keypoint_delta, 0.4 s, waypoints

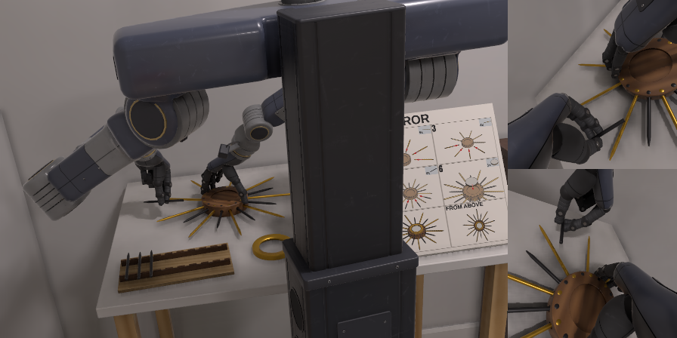R -134 648 1320, -1 100 -1, -82 0 57, 96, tips 15 -17 120, 21 112 122, 4 111 123, -12 105 122, -28 101 104. L -286 623 1278, -3 97 -24, -10 -25 -96, 1, tips 15 -38 124, 24 -54 126, 7 -55 125, -10 -43 56, -22 -42 51. Base. Camera 1479, -4 40 91, 100 9 0

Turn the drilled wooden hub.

R500502500501499499501499499t496512502i500486505m500493501r501495501l500500500 L515522536514499497506497488t502486495i499507498m499507497r499500501l500500500 B500500500
